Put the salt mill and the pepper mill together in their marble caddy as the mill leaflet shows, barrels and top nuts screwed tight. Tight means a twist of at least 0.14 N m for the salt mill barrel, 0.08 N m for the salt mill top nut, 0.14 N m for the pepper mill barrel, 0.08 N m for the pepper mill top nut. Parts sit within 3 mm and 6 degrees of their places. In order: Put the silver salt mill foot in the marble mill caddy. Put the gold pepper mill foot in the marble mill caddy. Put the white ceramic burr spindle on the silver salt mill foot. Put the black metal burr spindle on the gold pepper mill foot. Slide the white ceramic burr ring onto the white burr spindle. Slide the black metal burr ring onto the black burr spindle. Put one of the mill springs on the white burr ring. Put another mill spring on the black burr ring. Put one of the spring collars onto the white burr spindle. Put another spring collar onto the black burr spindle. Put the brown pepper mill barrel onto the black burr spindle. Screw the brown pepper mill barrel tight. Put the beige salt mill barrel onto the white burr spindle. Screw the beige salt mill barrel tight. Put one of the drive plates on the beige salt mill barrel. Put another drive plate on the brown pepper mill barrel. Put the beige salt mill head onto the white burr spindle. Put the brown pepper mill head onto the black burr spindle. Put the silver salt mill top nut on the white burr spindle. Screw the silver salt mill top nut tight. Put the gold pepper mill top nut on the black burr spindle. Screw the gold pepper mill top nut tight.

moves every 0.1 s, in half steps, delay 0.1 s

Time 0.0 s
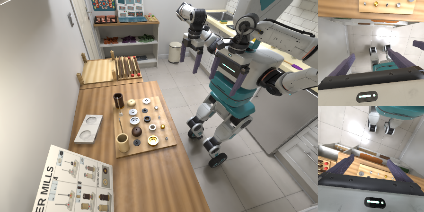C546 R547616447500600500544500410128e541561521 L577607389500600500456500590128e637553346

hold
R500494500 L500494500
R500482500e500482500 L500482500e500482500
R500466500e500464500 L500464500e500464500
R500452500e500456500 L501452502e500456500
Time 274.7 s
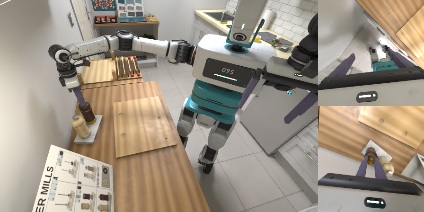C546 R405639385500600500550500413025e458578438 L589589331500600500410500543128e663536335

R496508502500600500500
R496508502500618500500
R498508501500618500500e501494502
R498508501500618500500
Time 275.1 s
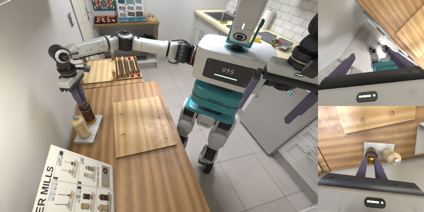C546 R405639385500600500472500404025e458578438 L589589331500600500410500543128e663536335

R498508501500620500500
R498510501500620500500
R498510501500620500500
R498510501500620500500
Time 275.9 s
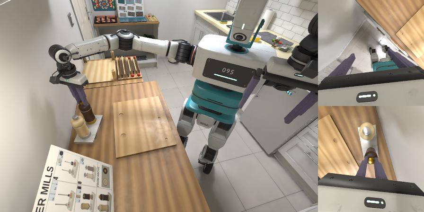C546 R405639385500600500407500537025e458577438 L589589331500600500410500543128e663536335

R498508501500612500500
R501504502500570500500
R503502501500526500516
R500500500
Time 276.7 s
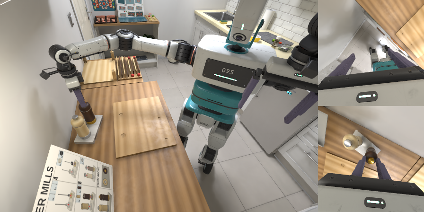C546 R405639386500600500448500585041e458577439 L589589331500600500410500543128e663536335

hold
hold
R500500500500456500500
R498500501500412500500
R498502501500396500500
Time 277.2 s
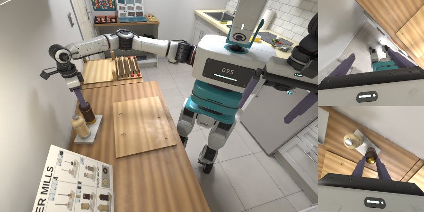C546 R405639385500600500430500572041e458577439 L589589331500600500410500543128e663536335

R500502500500396500500
R500500500500394500500
R500500500500394500500e500494500
R500500500500396500500
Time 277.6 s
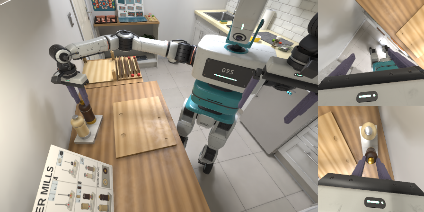C546 R405639386500600500400500500041e458577439 L589589331500600500410500543128e663536335

R502498499500396500500
R500500500502396499500
R500500500502394499500
R500500500500394500500
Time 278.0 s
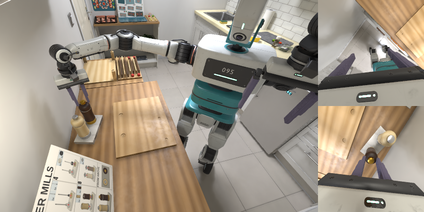C546 R405639385500600500422500437041e458577439 L589589331500600500410500543128e663536335

R500500500500396500500
R498502501500396500500
R500500500500396500500
R500500500502396499500e503492496
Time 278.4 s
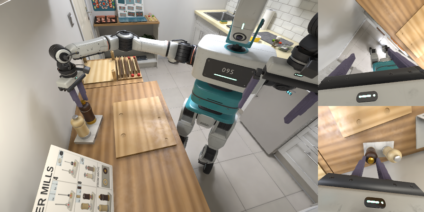C546 R405639385500600500491500400041e458578439 L589589331500600500410500543128e663536335

R500500500502402499472
R499498498500438500500
R500500500500478500500
hold
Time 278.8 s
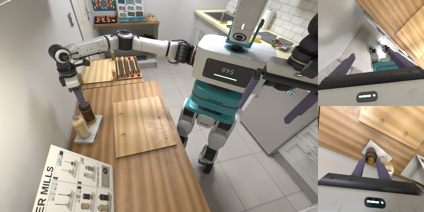C546 R405639385500600500553500416041e458578439 L589589331500600500410500543128e663536335

hold
hold
R500502500500508500500
R500506500500550500500
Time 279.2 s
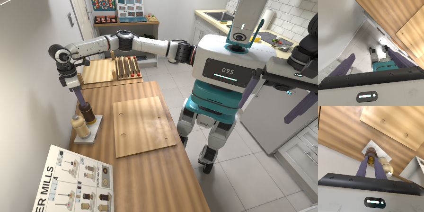C546 R405639385500600500554500416025e458578439 L589589331500600500410500543128e663536335

R498508501500594500500
R498510501500614500500
R498510501500618500500
R498510501500620500500
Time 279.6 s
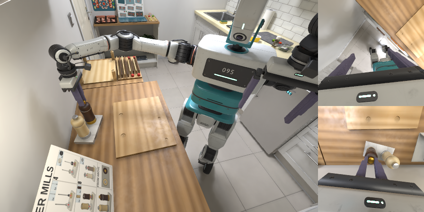C546 R405639385500600500500500400025e458578438 L589589332500600500410500543128e663536335

R498510501500620500500
R498510501500618500500e502494504
R498510501498618501500
R498510501498620501500
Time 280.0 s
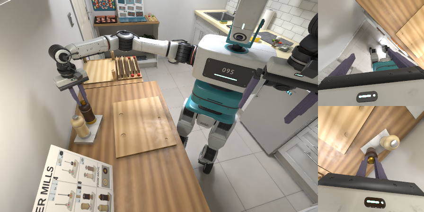C546 R405639385500600500422500437025e458577438 L589589332500600500410500543128e663536335

R496510500500620500500
R496510500500620500500
R498510501500620500500
R498510501500620500500
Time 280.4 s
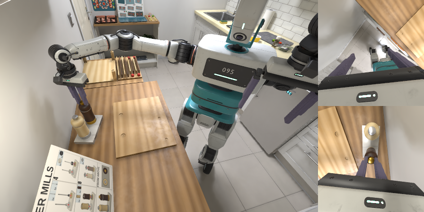C546 R405639385500600500402500521025e458577438 L589589331500600500410500543128e663536335

R498510501500612500500
R498506501500570500500e502492504
R501502502500526500516
R500500500
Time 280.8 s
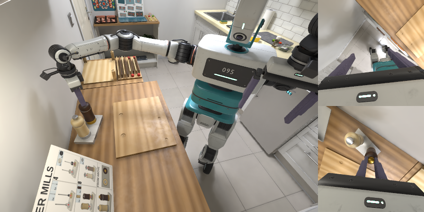C546 R405639385500600500442500581025e458577438 L589589331500600500410500543128e663536335

hold
R500500500
hold
hold
R500500500500456500500
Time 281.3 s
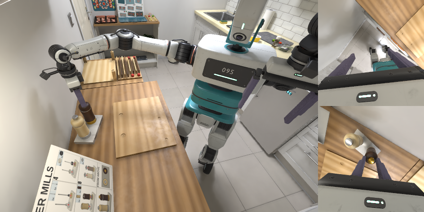C546 R405639385500600500443500582041e458576438 L589589331500600500410500543128e663536335

R500500500500412500500
R500502500500398500500
R500502500500398500500
R501500502500398500500
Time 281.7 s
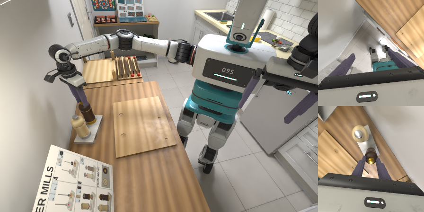C546 R405639385500600500406500535041e458577439 L589589331500600500410500543128e663536335

R500500500500396500500
R500500500500396500500
R500500500500398500500
R500500500500398500500
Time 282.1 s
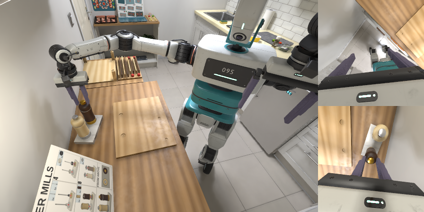C546 R405639385500600500409500459041e458578439 L589589331500600500410500543128e663536335

R500500500502396499500e503494496
R500500500502396499500
R499498498500398500500
R500500500500398500500
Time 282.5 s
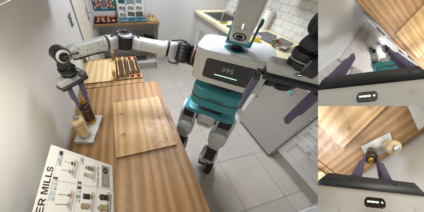C546 R405639385500600500464500407041e458578439 L589589331500600500410500543128e663536335

R500502500500396500500
R500502500500396500500
R500500500500404500472
R500500500500442500500
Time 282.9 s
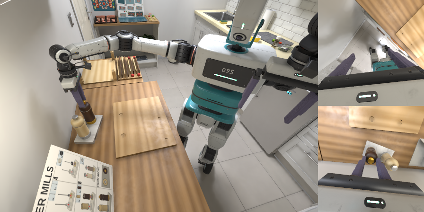C546 R405640385500600500531500405041e458578439 L589589331500600500410500543128e663536335

R500500500500480500500
hold
hold
hold
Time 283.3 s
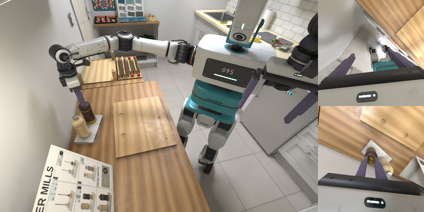C546 R405639385500600500555500416025e458579439 L589589331500600500410500543128e663536335

R500500500500508500500
R498504501500550500500e502492499
R498508501500594500500
R498508501500614500500
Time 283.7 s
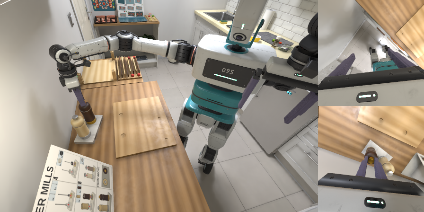C546 R405639385500600500532500405025e458578439 L589589331500600500410500543128e663536335

R498508501500618500500
R498508501500618500500
R498508501500620500500
R498508501500620500500
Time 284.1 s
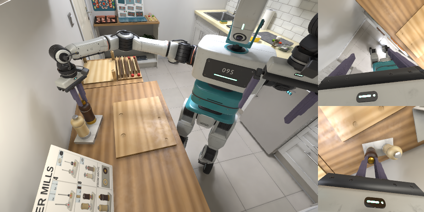C546 R405640385500600500457500410025e458578439 L589589331500600500410500543128e663536335

R498508501500620500500
R498508501500620500500e501494502
R498508501500618500500
R498508501500618500500
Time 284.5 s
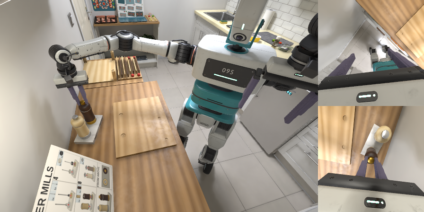C546 R405640386500600500403500477025e458577438 L589589332500600500410500543128e663536335

R498508501500620500500
R498508501501620502500
R498508501501612502500
R498504501498570501500
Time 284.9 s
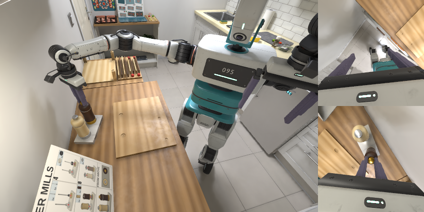C546 R405640385500600501427500569025e458577438 L589589331500600500410500543128e663536335

R498500501498526501516
hold
R500498500
hold
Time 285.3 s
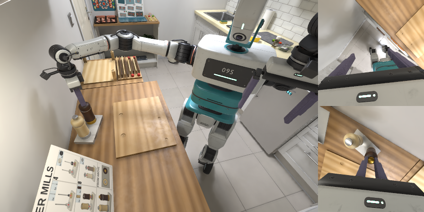C546 R405640385500600500443500582040e458577439 L589589331500600500410500543128e663536335

hold
hold
R500502500500456500500
R500502500500414500500e499496498
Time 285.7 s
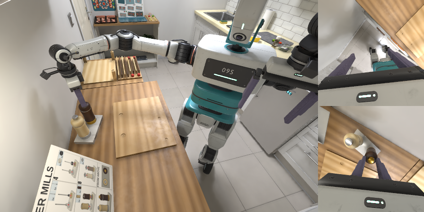C546 R405639385500600500433500574041e458577439 L589589331500600500410500543128e663536335

R500500500502398499500
R499498498500396500500
R500502500500396500500
R501502502500398500500
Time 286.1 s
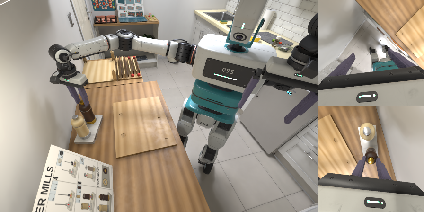C546 R405640385500600500400500506041e458577439 L589589331500600500410500543128e663536335

R500500500500398500500
R500500500500398500500
R500500500500396500500e499498498
R500500500500396500500
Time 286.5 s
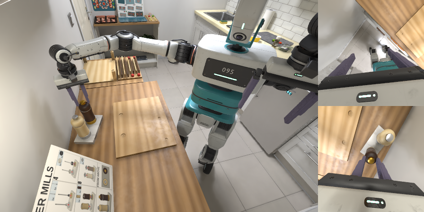C546 R405640385500600500418500442041e458578439 L589589331500600500410500543128e663536335

R500500500500398500500
R500502500502398499500
R500500500502396499500
R500500500500396500500
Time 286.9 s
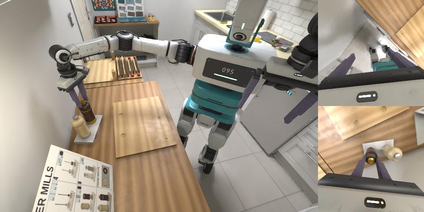C546 R405640385500600500482500402041e458578439 L589589331500600500410500543128e663536335

R500500500500398500500e501498502
R500500500500404500472
R499498498500440500500
R500500500500480500500
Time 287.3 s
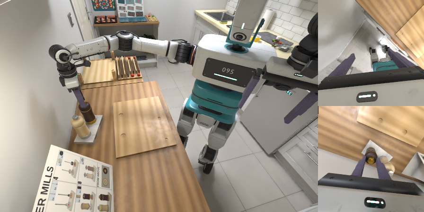C546 R405640385500600500552500414041e458578439 L589589331500600500410500543128e663536335

hold
R500500500500500500500
hold
R500500500500508500500
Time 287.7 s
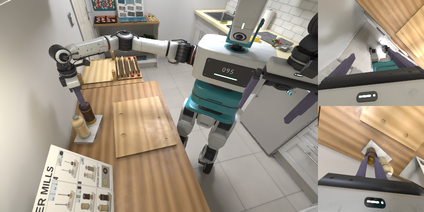C546 R405640385500600500555500416025e458578439 L589589331500600500410500543128e663536335

R500504500500550500500
R498508501500594500500
R498508501500614500500e502494499
R498508501500618500500
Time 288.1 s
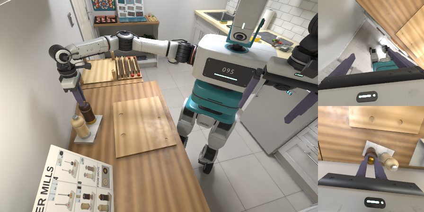C546 R405640385500600500500500400025e458578438 L589589331500600500410500543128e663536335

R498508501500618500500
R496508502500620500500
R497510504500620500500
R499510503500618500500
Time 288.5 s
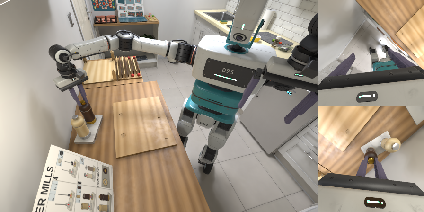C546 R405640385500600500422500437025e458578438 L589589331500600500410500543128e663536335

R498510501500618500500
R498510501500620500500e501494502
R498508501500620500500
R499508503500620500500
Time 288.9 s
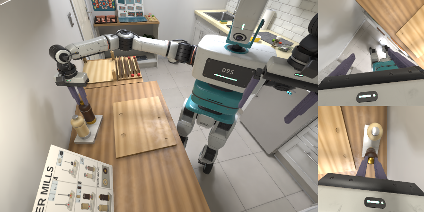C546 R405640385500600500402500521025e458577439 L589589331500600500410500543128e663536335

R499510503500620500500
R499508503500610500500
R498504501502568499500
R498500501502526499516
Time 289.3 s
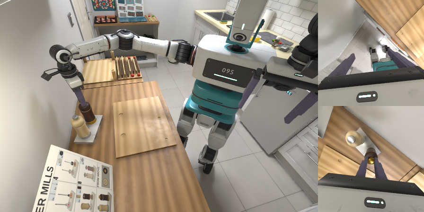C546 R405640385500600500441500581025e458577439 L589589332500600500410500543128e663536335

R501500502
hold
R501498502
hold
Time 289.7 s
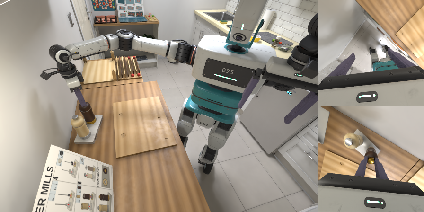C546 R405640386500600500443500582039e458577439 L589589331500600500410500543128e663536335

hold
hold
hold
R500502500500450500500
R500502500500402500500
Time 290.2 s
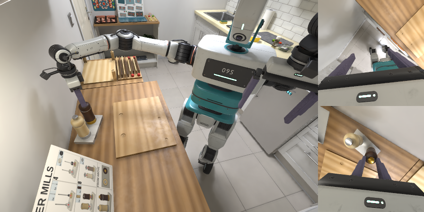C546 R405639385500600500432500573041e458577439 L589589331500600500410500543128e663536335

R500502500500384500500
R500500500499382498500e500498500
R500500500500382500500
R499500498500382500500
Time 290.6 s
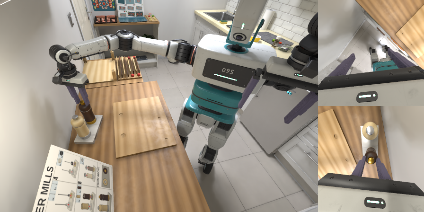C546 R405640385500600500400500494041e458577439 L589589331500600500410500543128e663536335

R500502500502382499500
R500500500500382500500
R500500500500382500500
R500500500500382500500e499498498
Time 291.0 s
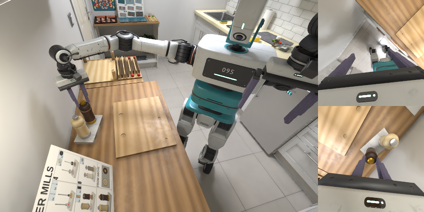C546 R405640385500600500442500418041e458578439 L589589331500600500410500543128e663536335

R500500500500382500500
R500498500500382500500
R500500500502382499500
R500500500502390499472
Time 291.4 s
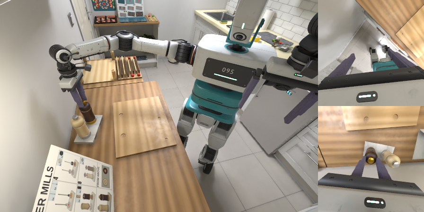C546 R405640385500600500516500401041e458578439 L589589331500600500410500543128e663536335

R500500500500432500500
R500500500500476500500
hold
R500502500500510500500
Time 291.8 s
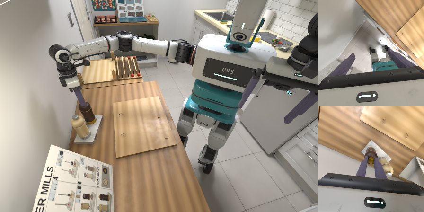C546 R405640385500600500555500417025e458579439 L589589331500600500410500543128e663536335

R498506501500550500500e503492501
R498508501500594500500
R498510501500616500500
R498510501500618500500
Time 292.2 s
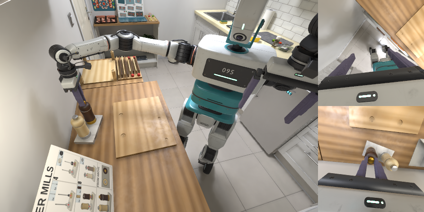C546 R405640385500600500511500401024e458578438 L590589331500600500410500543128e663536335

R498510501500618500500
R498510501500620500500
R498510501500620500500
R498510501500620500500
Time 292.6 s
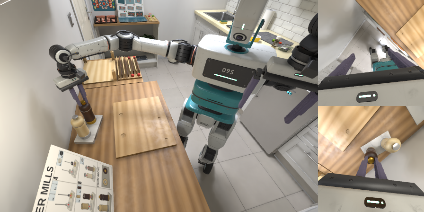C546 R405640385500600500423500437024e458578438 L589589331500600500410500543128e663536335

R498510501500620500500e501496502
R498510501500620500500e501494502
R498510501500620500500e501496502
R498510501500620500500
